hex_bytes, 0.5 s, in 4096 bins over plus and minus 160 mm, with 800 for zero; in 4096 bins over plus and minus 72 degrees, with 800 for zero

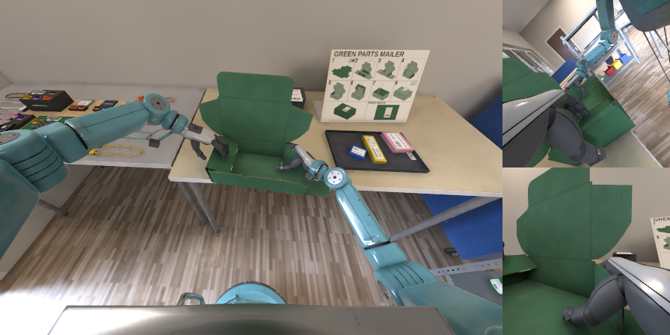R 114 496 433, -74 61 27, 3 -37 93, 59, tips 26 12 124, 21 86 125, 4 86 125. L -135 444 402, 20 98 -1, -98 20 6, 64, tips 15 -9 124, 21 -86 125, 4 -89 125. Base. Head 0 52. Camera 1317, 0 79 62, 100 0 0

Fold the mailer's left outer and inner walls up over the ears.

8008008008008008005AD8008008008008008008008008007F175581183580683781C8027C1801801821802809853803800800800800800
